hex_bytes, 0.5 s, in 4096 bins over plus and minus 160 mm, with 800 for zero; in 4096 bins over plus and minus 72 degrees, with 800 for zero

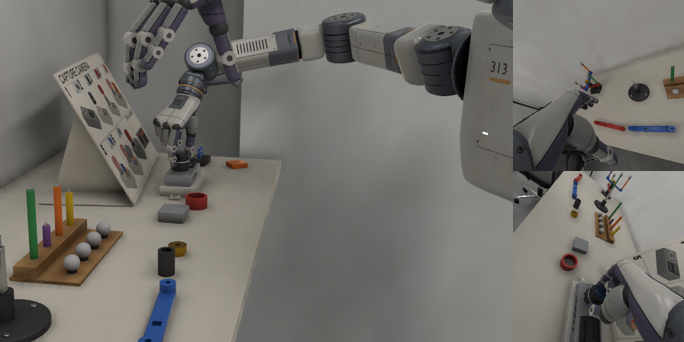R -151 372 1401, 1 100 1, -49 1 -87, 19, tips 14 23 124, 14 70 126, 6 44 66, -9 40 58, -21 40 53. L -77 101 756, 0 100 0, 90 0 44, 96, tips 15 12 123, 21 -106 124, 4 -106 125, -13 -107 122, -28 -104 102. Camera 447, 1 27 96, 100 -4 0

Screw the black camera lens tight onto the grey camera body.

7F57FA80C807801C39F398008008008008008008008077EB7F58147EA7FD80A7F4802801800800800800000800800800800800800800800800800800800800800800
